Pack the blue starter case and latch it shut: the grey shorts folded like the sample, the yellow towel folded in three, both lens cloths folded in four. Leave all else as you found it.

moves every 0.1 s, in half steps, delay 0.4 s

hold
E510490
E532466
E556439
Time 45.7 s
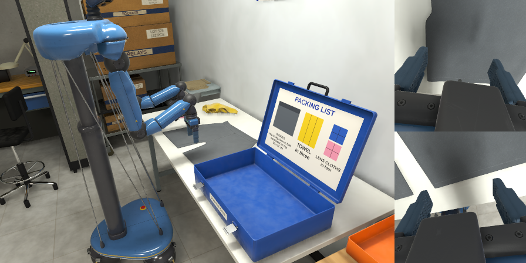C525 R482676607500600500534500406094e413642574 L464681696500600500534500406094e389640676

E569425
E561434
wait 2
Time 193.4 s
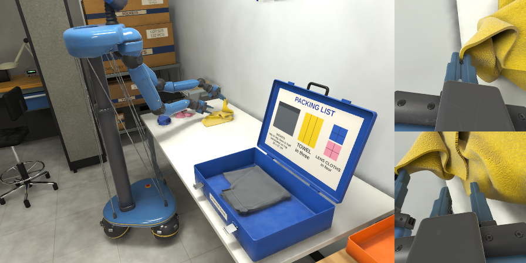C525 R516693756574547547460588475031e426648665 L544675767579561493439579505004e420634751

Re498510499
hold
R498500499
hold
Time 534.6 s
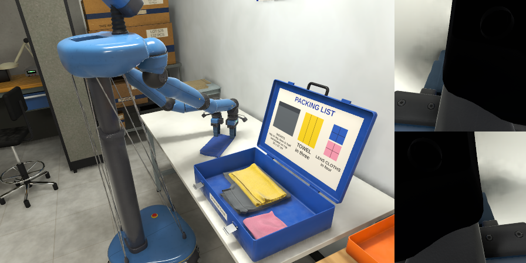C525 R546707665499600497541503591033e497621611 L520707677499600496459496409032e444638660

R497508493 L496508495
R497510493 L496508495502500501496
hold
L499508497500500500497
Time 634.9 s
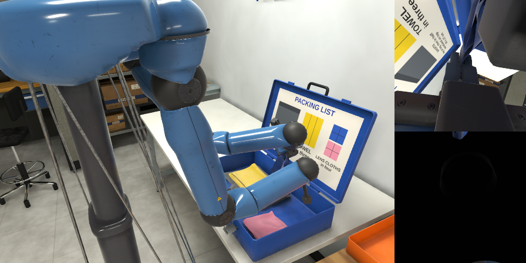C525 R582660474510569572595472514008e504622397 L576637490510569572405528486006e495608472

hold
hold
hold
hold
hold
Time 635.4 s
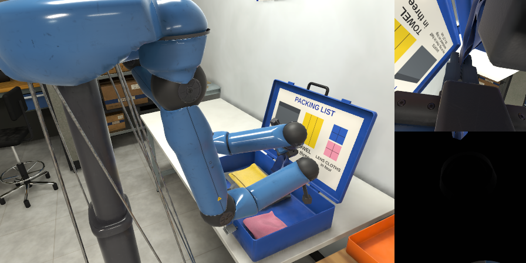C525 R582660474510569572595472514008e504622397 L576637490510569572405528486006e495608472

hold
hold
hold
hold
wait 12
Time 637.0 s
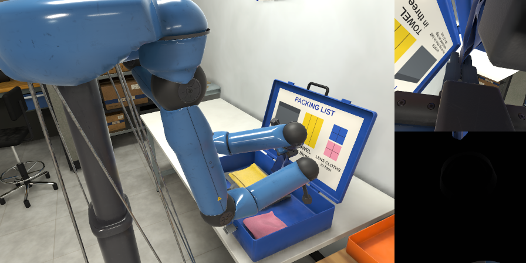C525 R582660474510569572595472514008e504622397 L576637490510569572405528486006e495608472

hold
R500500500500500500512
R500498500500502500528
R500496496
R500492489500500500537
R500484478
R497474469
R497466458
R496462451
R496462447
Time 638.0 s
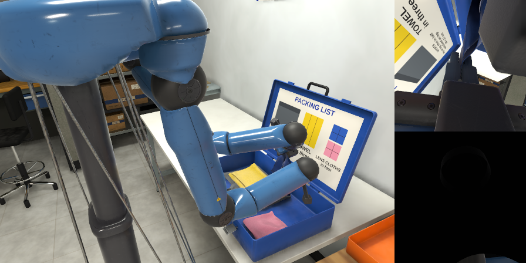C525 R582659472510569572595472513033e503622396 L576637490510569572405528486006e495608472

R497468449
R498476462
R498484478
R499494491
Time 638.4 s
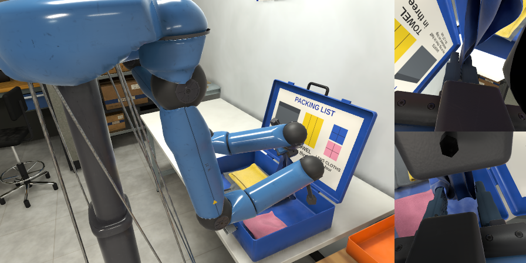C525 R581651462510569572595472513045e500623393 L576637490510569572405528486006e495608472

R501498498
hold
hold
hold
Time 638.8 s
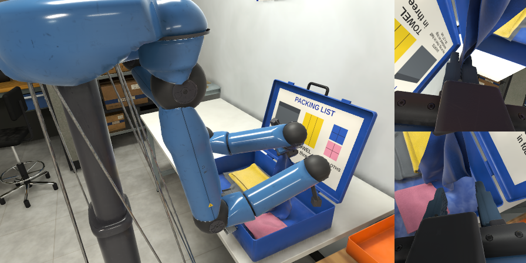C525 R581646455510569572595472513045e499623392 L576637490510569572405528486006e495608472

hold
hold
hold
hold
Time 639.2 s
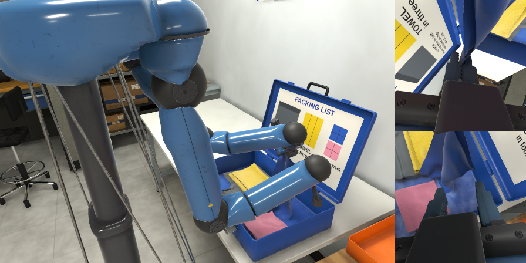C525 R581646455510569572595472513045e500623392 L576637490510569572405528486006e495608472

hold
hold
hold
hold
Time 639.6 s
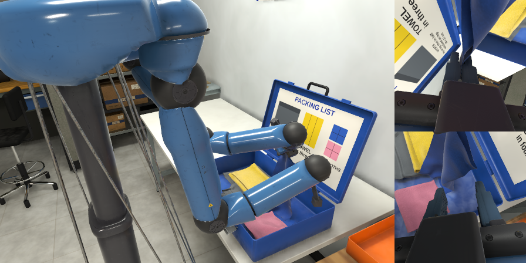C525 R581646455510569572595472513045e500623392 L576637490510569572405528486006e495608472

hold
hold
hold
hold
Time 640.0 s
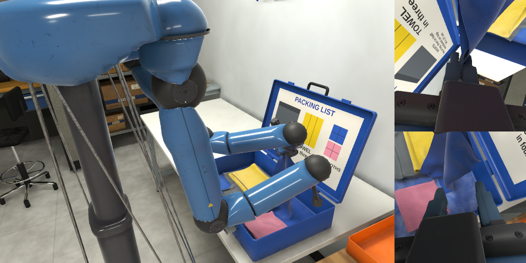C525 R581646455510569572595472513045e500623392 L576637490510569572405528486006e495608472

hold
hold
hold
hold
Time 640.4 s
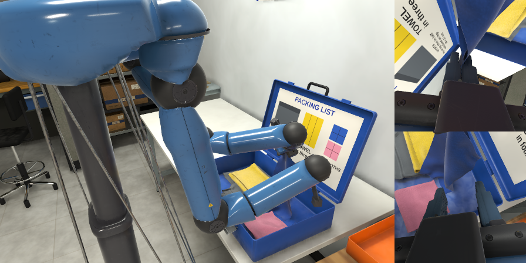C525 R581646455510569572595472513045e500623392 L576637490510569572405528486006e495608472

hold
hold
hold
hold
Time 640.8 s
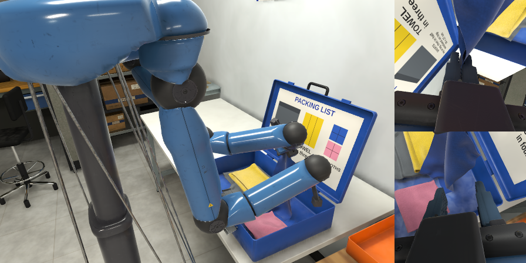C525 R581646455510569572595472513045e500623392 L576637490510569572405528486006e495608472

hold
hold
hold
hold
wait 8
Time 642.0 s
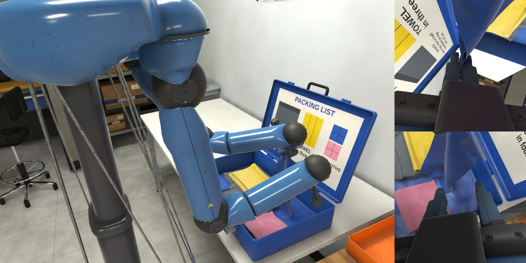C525 R581646455510569572595472513045e500623392 L576637490510569572405528486006e495608472

hold
hold
hold
hold
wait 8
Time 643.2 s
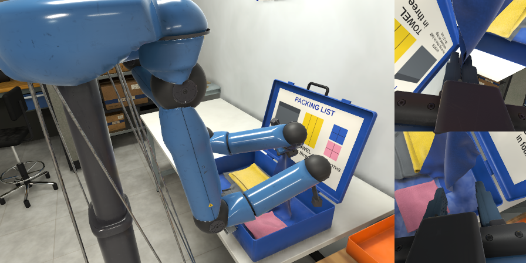C525 R581646455510569572595472513045e500623392 L576637490510569572405528486006e495608472

hold
hold
hold
hold
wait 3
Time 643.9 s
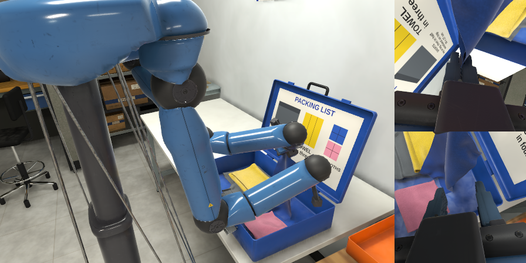C525 R581646455510569572595472513045e500623392 L576637490510569572405528486006e495608472

hold
hold
hold
hold
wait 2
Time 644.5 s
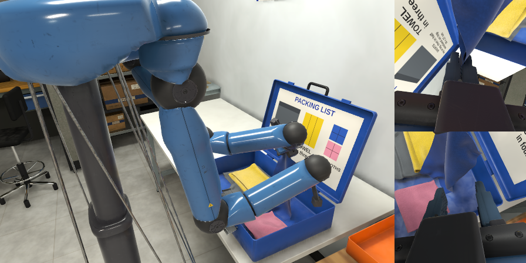C525 R581646455510569572595472513045e500623392 L576637490510569572405528486006e495608472

hold
hold
hold
hold
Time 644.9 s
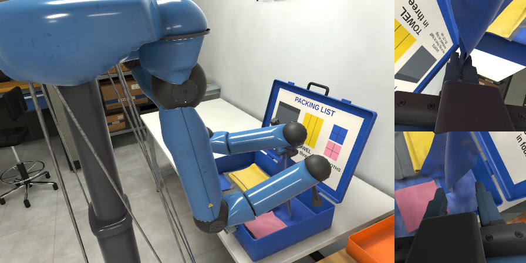C525 R581646455510569572595472513045e500623392 L576637490510569572405528486006e495608472

hold
hold
hold
hold
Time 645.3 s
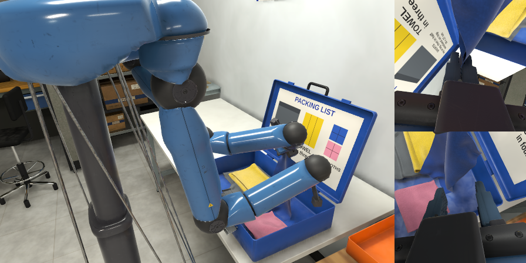C525 R581646455510569572595472513045e500623392 L576637490510569572405528486006e495608472

hold
hold
hold
hold
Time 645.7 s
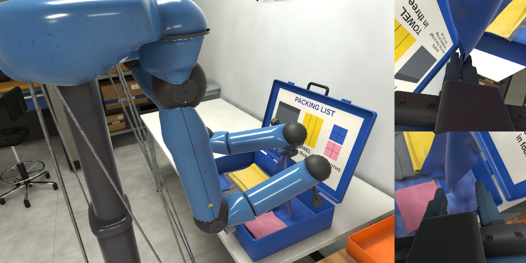C525 R581646455510569572595472513045e500623392 L576637490510569572405528486006e495608472

hold
hold
hold
hold
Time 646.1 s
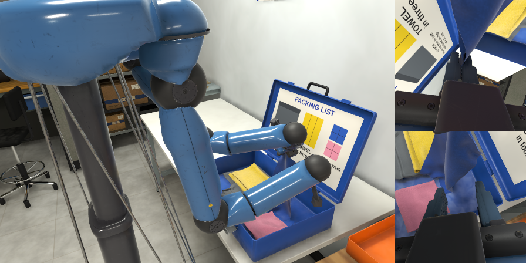C525 R581646455510569572595472513045e500623392 L576637490510569572405528486006e495608472

hold
hold
L500498500
R501496498 L500496500500502500500
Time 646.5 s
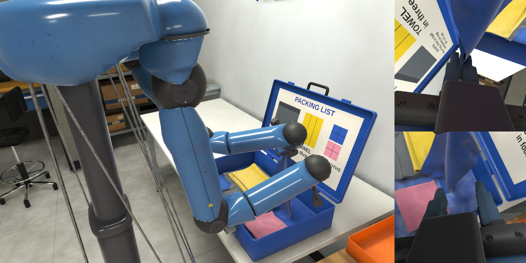C525 R581646455510569572595472513045e500623392 L576637490510569572405528486006e495608472

R501492498499502497500 L501492498499502497500
R501484496500504496500 L501486496500502496500
R502476494498504495503 L502480494500504494500
R503470493499504493500 L500474494499506493500
R503468493499506491504 L501472492499506493500
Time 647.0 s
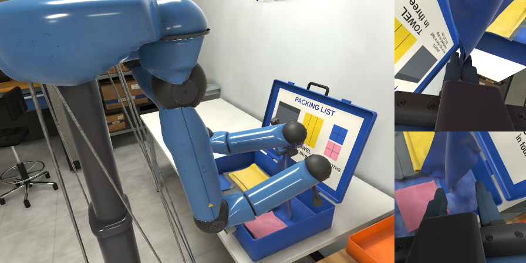C525 R581646455511569571595472513045e499623392 L576636490511569571405528487006e495608472

R504468491499506491500 L503472493499506493500
R506466491499506493500 L503472493499506493500
R505470493499504493500 L502474494499506493500
R502474494499504493500 L502478494500504494500
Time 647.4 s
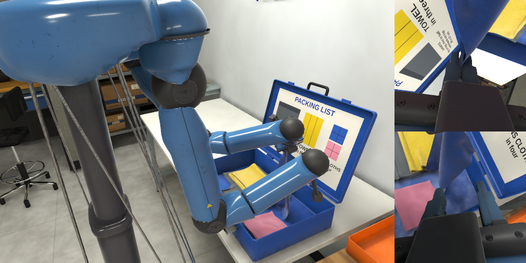C525 R582639453518569570594467509049e498623391 L577631488517569570406533490006e493609472

R502482494 L501484496500502496500
R501488496499502497500 L501490498499502497500
hold
L500498500
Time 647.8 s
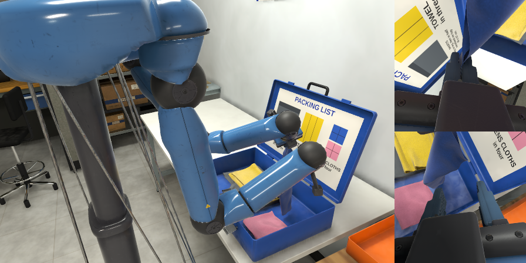C525 R583633451524568569592462506049e497623391 L577625487524568569408538494006e492610472

hold
hold
R500498500
hold
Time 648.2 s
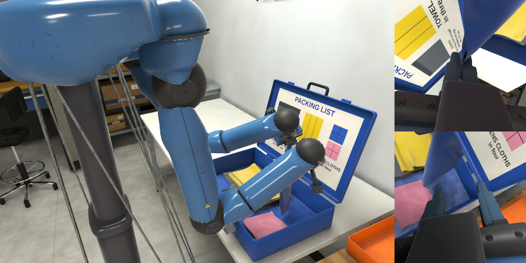C525 R583631451525569568592461506049e497623391 L578624487525568568408539495006e492610472

hold
hold
hold
hold
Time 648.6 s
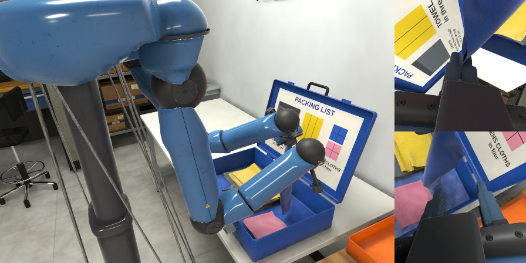C525 R583631451525569568592461506049e498623391 L578624487525568568408539495006e492610472

hold
hold
hold
hold
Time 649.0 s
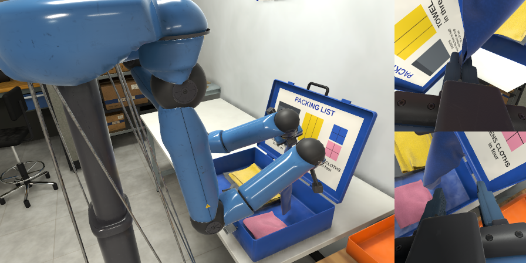C525 R583631451525569568592461506049e498623391 L578624487525568568408539495006e492610472

hold
hold
hold
hold
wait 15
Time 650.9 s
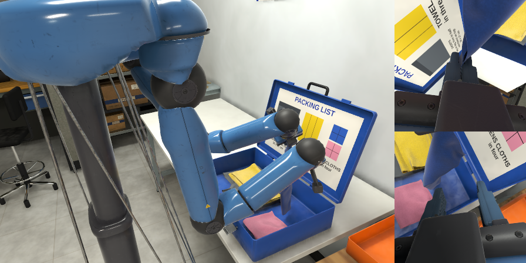C525 R583631451525569568592461506049e498623391 L578624487525568568408539495006e492610472

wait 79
R502500501499498502500
R504498501499496504503
R506498502499492508500
R507498503497490514500
R511496504495486517500
R511496504494484519500
R511496504493484519500
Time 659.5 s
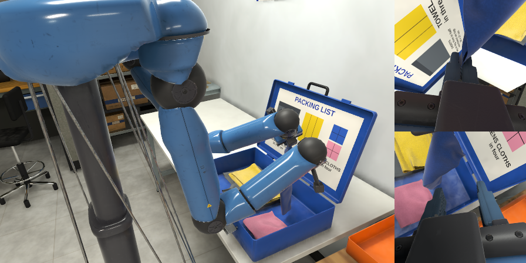C525 R584631451522569568592463508049e501623392 L578624487525568568408539495006e492610472

R511494504493484519500
R511494504494484519500
R511494504495484517503
R510494502496486516500
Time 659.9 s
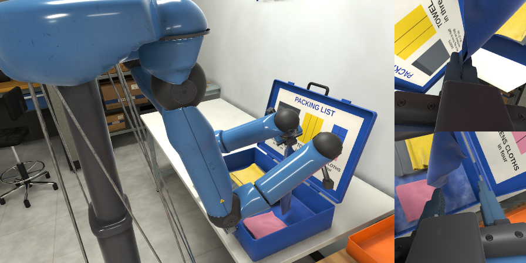C525 R586631452505574567595476519052e514620395 L578624487525568568408539495006e492610472

R508494501497488514500
R506496500496492511500
R504496501498496506500
R500498500499498502500
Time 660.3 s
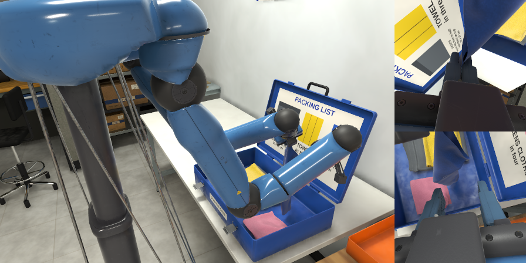C525 R588630453489576564595488530052e523616397 L578624487525568568408539495006e492610472

hold
hold
hold
hold
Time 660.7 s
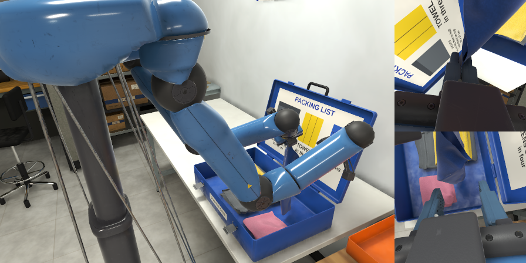C525 R590629453478576561593497537055e530612399 L578624487525568568408539495006e492610472

hold
hold
hold
hold
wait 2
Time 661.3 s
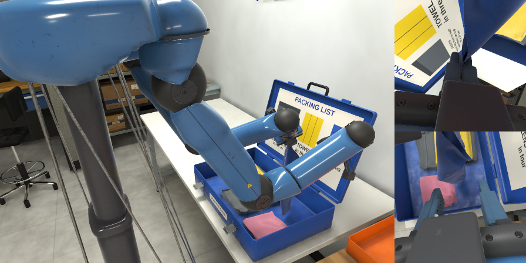C525 R590629453478576561593497537055e530612399 L578624487525568568408539495006e492610472

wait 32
R498498499499500497500
R497494497498502495496
R496492494494506489500
R493490491491510484492
R490486487491512479500
R490486483490512477497 L498498499501500498500
R490486481488510476500 L500498500500502496500
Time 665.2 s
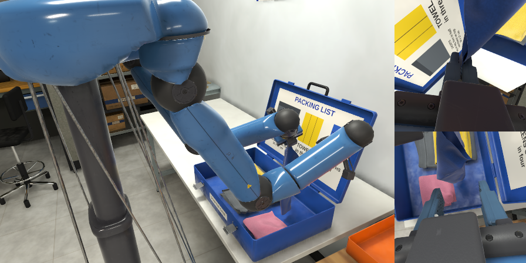C525 R589628453481578560593495536055e528613399 L578624487525568568408539495006e492610472

R489486478488508476500 L501496498499504493500
R490488477486506475500 L497490497499506491500
R490488477484504476495 L493482497498506488500
R491488475484504476500 L489474496499506487500
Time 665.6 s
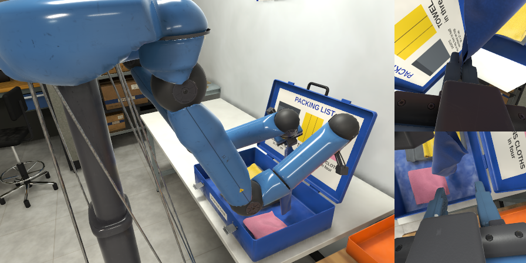C525 R588626450498583556594483529044e522616398 L578624487525568569408540495006e492610472

R490488470484504476500 L487468495499508487500
R491488468484504476500 L483462493498508488500
R492488467484504476496 L480456492498508488500
R491488464484504476500 L478452491499506487500
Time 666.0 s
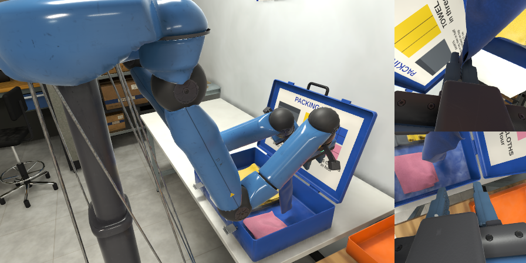C525 R586623444519587545590467527039e513620397 L577621486534567566412547498006e487613473

R491488464486504477500 L476448490499506487500
R492490467487504478500 L476450490498506488500
R494492472488504480500 L479454494499506491500
R496494479490502487500 L484466496500504494500
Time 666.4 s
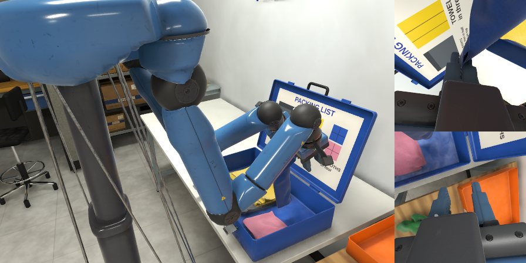C525 R584620437536587533584454529035e505622395 L573612484544564563417555503006e482615473

R499496487494502493497 L491480496
R500498496497502497497 L498492499
R500500500499500497497
R500500500500500500497
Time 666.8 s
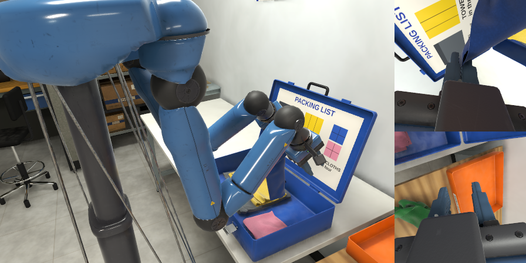C525 R582618431549583525577445531035e499623393 L568602483551561561421561505006e481616473

R500500500
L498498499
hold
hold
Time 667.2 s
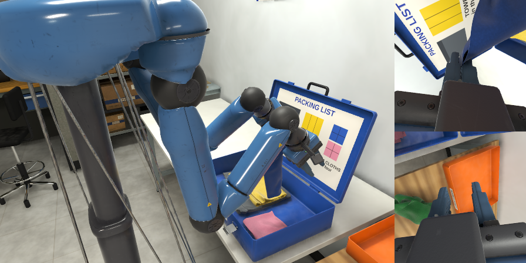C525 R582618429553582522575443532032e497623392 L567600482552560560422562506006e481616472

hold
hold
hold
hold
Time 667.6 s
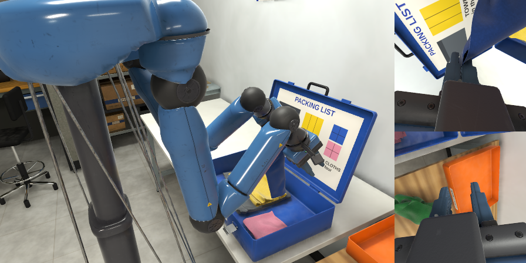C525 R582618429552582522576443532032e497623393 L567600482552560560422562506006e481616472

hold
hold
hold
hold
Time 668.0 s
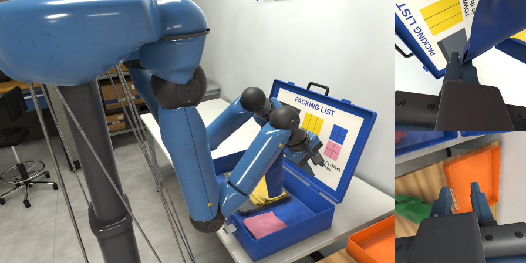C525 R582618429552582522576443532032e497623393 L567600482552560560422562506006e481616472

hold
hold
hold
hold
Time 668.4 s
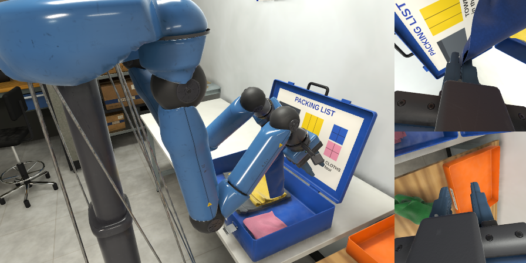C525 R582618429552582522576443532032e497623393 L567600482552560560422562506006e481616472

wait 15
B500502500
B500506500
B501511500
L498500506499500497500 B501516500
B501522500
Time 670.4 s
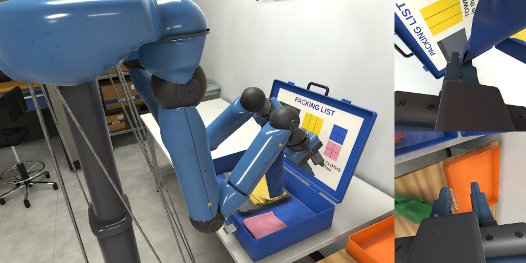C525 R582618429552582522576443532032e497623393 L567600482552560560422562506006e480616473

B501527499
B502532499
B502536500
B502540500
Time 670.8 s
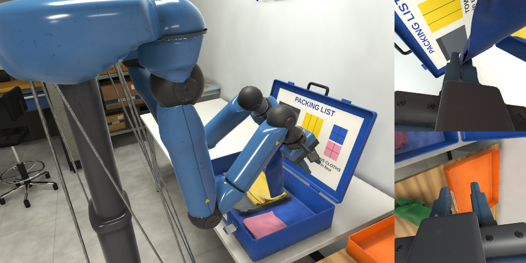C525 R580618434552582522576443532032e496623397 L566600487553560560422563506006e479616477

B502544499
B502549499
B502552499
B503555499
